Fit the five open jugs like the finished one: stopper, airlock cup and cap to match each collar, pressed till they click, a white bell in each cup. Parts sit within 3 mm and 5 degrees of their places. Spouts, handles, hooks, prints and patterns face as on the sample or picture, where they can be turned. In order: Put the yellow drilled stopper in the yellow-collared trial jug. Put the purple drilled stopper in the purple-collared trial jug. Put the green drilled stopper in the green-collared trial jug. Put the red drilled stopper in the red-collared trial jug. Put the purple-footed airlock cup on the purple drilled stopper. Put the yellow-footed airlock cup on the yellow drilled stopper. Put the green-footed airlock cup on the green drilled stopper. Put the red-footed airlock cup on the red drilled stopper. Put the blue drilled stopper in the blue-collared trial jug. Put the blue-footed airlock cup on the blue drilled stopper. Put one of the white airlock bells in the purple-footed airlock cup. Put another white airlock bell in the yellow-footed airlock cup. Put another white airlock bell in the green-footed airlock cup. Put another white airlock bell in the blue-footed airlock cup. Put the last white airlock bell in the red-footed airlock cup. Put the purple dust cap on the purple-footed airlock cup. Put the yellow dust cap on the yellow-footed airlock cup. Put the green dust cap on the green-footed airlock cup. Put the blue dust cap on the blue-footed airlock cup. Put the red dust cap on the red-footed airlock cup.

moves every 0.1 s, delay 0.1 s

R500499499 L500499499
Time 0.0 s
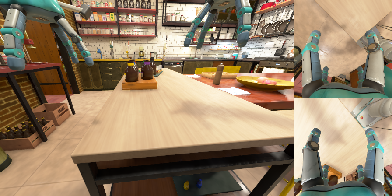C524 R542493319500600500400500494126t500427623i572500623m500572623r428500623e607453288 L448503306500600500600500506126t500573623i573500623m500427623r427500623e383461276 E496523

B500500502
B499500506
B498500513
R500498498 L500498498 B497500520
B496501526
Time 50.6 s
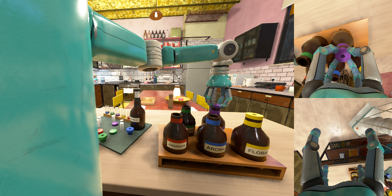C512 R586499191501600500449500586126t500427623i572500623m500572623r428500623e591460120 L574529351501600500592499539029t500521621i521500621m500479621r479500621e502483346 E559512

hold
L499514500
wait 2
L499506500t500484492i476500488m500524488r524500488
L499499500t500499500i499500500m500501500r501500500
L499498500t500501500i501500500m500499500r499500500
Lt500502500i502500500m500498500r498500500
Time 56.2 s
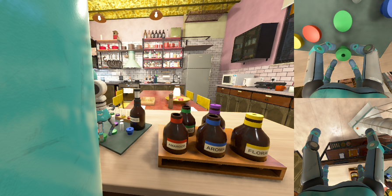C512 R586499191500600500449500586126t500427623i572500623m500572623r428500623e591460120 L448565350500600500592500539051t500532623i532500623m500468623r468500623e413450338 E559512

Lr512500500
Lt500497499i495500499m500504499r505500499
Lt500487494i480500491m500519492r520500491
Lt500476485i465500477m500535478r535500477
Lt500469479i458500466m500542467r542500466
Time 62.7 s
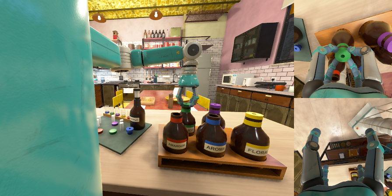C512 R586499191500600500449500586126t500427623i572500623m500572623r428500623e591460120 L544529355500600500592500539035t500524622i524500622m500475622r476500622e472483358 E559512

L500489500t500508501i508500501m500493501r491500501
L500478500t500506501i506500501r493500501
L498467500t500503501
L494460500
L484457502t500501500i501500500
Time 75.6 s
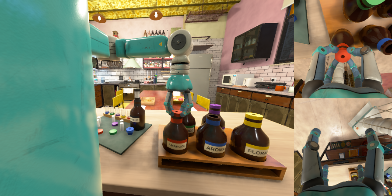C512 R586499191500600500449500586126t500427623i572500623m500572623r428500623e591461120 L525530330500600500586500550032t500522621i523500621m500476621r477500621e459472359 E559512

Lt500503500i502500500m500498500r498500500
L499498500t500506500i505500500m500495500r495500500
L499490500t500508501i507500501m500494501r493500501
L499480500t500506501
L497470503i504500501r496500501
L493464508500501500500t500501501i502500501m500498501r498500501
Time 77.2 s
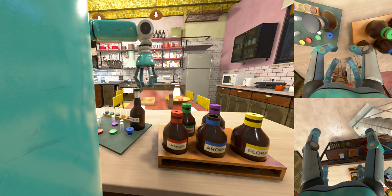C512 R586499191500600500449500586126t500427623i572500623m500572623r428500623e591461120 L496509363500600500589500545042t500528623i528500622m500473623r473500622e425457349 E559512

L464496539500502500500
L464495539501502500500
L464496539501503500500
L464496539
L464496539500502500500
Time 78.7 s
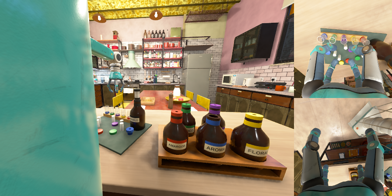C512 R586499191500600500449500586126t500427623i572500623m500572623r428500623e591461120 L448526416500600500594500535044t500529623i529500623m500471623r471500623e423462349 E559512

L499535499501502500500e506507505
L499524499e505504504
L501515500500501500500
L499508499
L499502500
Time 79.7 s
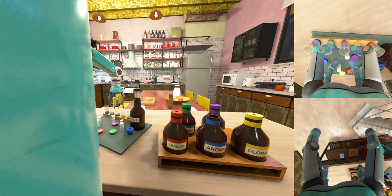C512 R586499191500600500449500586126t500427623i572500623m500572623r428500623e591460120 L448546415500600500595500532044t500529623i529500623m500471623r471500623e425467352 E559512

L500523495
L500523497
L500519499
L500512500
L499507500
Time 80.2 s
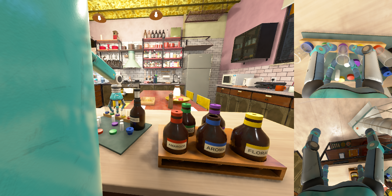C512 R586499191500600500449500586126t500427623i572500623m500572623r428500623e591460120 L448557414500600500595500532044t500529623i529500623m500471623r471500623e427471353 E559512

hold
hold
Lt500497500i496500500m500505500r504500500
Lt500489500i488500500m500512500r512500500
Lt500489500m500512500r512500500
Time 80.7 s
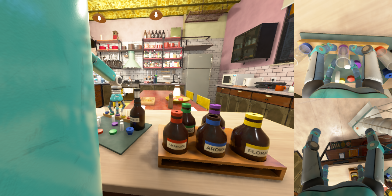C512 R586499191500600500449500586126t500427623i572500623m500572623r428500623e591460120 L448559414500600500595500532041t500527623i527500623m500473623r472500623e427472353 E559512

Lt500496499i495500498m500506498r505500498
Lt500487494i480500490m500521490r520500490
Lt500476485i466500476m500535475r535500475
Lt500469477i459500465m500542463r542500464
Lt500470478i460500466m500541464
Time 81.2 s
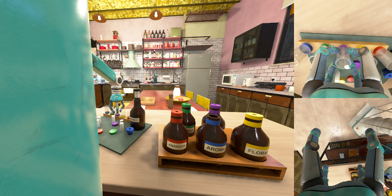C512 R586499191500600500449500586126t500427623i572500623m500572623r428500623e591460120 L448559414500600500595500532024t500519622i519500622m500481622r481500622e427472353 E559512

Lr540500466
hold
hold
L500492500
L500484500
L500473499
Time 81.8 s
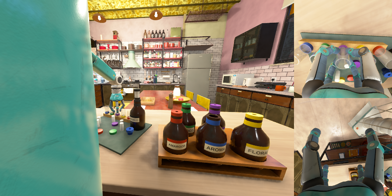C512 R586499191500600500449500586126t500427623i572500623m500572623r428500623e591461120 L448557414500600500595500532024t500518621i518500622m500481622r481500622e427471353 E559512

L500465499
L500456500
L499449500
L500445500
L500445500
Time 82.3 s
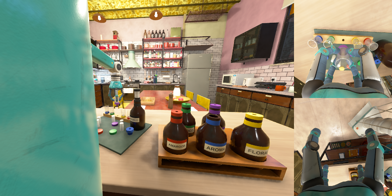C512 R586499191500600500449500586126t500427623i572500623m500572623r428500623e591460120 L448535414500600500595500532024t500518621i518500622m500481622r481500622e423463350 E559512

L500445500
L500446499
L505447497
L512450494
L525465487
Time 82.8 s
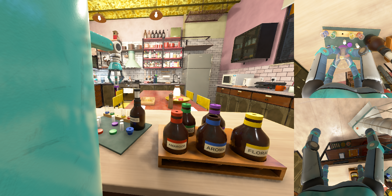C512 R586499191500600500449500586126t500427623i572500623m500572623r428500623e591461120 L450506413500600500595500532024t500518621i518500622m500481622r481500622e421458347 E559512

L538482481
L546495477500500499500
L548503475
L548506475
L548505475
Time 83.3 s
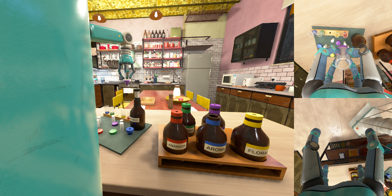C512 R586499191500600500449500586126t500427623i572500623m500572623r428500623e591460120 L471500402500600500595500532024t500518621i518500622m500481622r481500622e423457348 E559512

L548505475
L547505475
L547505475e524504510
L547505475e527505510
L547504475e529507510
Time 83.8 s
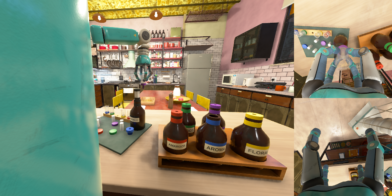C512 R586499191501600500449500586126t500427623i572500623m500572623r428500623e591460120 L497503388500600501595500532024t500518621i518500622m500481622r481500622e433460353 E559512

L547506475
L547505475
L547505475
L547505475
L547505475
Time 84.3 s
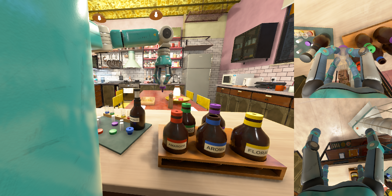C512 R586499191500600500449500586126t500427623i572500623m500572623r428500623e591460120 L522507375500600501595500532024t500518621i518500622m500481622r481500622e451464358 E559512

L547505475
L546504475
L546505475
L546505475
L547505475
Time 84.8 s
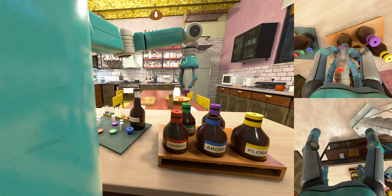C512 R586499191501600500449500586126t500427623i572500623m500572623r428500623e591460120 L548510362500600500595500532024t500518621i518500622m500481622r481500622e475468356 E559512

L546504476
L539503479500500499500
L532503482
L523502487
L515501492
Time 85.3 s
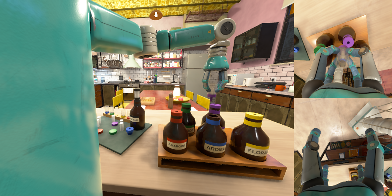C512 R586499191500600500449500586126t500427623i572500623m500572623r428500623e591460120 L570513350500600500595500532024t500518621i518500622m500481622r481500622e497471348 E559512

L507499496
hold
hold
hold
hold
L500500502
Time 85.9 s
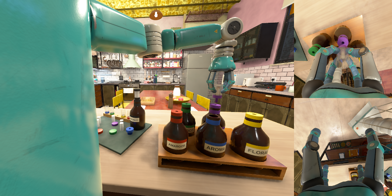C512 R586499191500600500449500586126t500427623i572500623m500572623r428500623e591460120 L573513349500600500595500532024t500518621i518500622m500481622r481500622e501471345 E559512

L501502505
L502504504
L501504502
L500503501
L499502500i461500468m500541464
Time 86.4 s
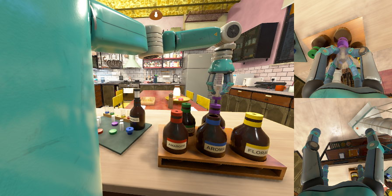C512 R586499191500600500449500586126t500427623i572500623m500572623r428500623e591460120 L573515351500600500595500532024t500518621i518500622m500481622r481500622e502472345 E559512

L499504499
L499506499
L499507500
L499508500
L499509499
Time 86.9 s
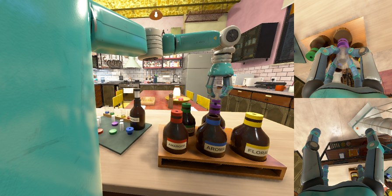C512 R586499191500600500449500586126t500427623i572500623m500572623r428500623e591460120 L573519351500600500595500532024t500518621i518500622m500481622r481500622e501473345 E559512

L499509499
L499508500
L499510500
L499513500
L499515500
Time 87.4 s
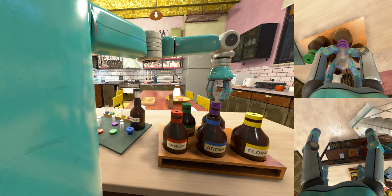C512 R586499191501600501449500586126t500427623i572500623m500572623r428500623e591461120 L574522351501600500595499532023t500518621i518500621m500482622r482500622e501475346 E559512

Li461500466m500540465
hold
hold
L499517501
L499520501
L499519500
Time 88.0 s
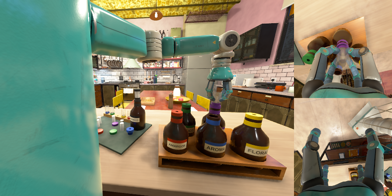C512 R586499191501600501449500586126t500427623i572500623m500572623r428500623e591461120 L574522351502600501595498532023t500518621i518500621m500482621r482500621e501476346 E559512

hold
L499519500
hold
L499517500t500477486i468500478m500533477r533500477
L499508500t500492496i487500494m500513494r513500494
L499500500t500501500i500500501m500500501r500500501
L499498500t500502500i501500500m500499500r499500500
